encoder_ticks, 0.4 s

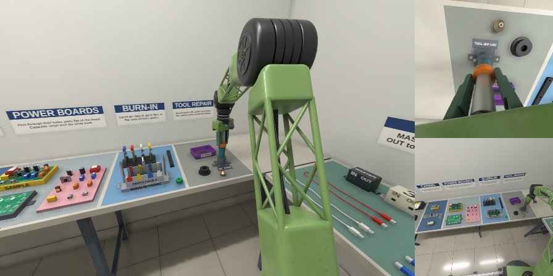R joints 3 24 91 0 65 149, 817 -40 884, 0 0 -100, -47 88 0, 43. Torso joints 288. Base. Head -10 22. Camera 31 179 1248, 91 -16 -37, -17 -99 0
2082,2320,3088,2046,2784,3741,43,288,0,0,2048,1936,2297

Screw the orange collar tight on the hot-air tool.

2082,2320,3088,2046,2785,3959,34,288,0,0,2048,1934,2297
